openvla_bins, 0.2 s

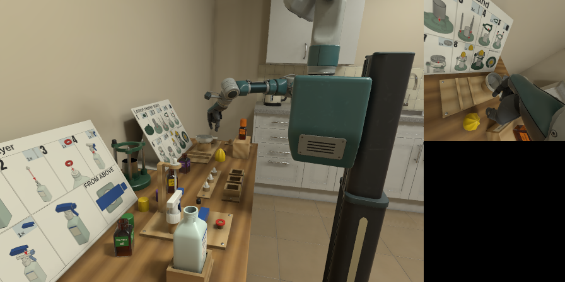R 9 -65 1192, -1 95 30, -53 -26 81, 16, tips 15 25 124, 15 69 126, 7 43 74, -10 40 66, -21 39 59. Base. Camera 420, 3 -96 -27

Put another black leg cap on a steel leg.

147 136 159 126 143 135 44 128 128 128 128 128 128 128 128 128 128 128 128 128 128 128 128 128 128
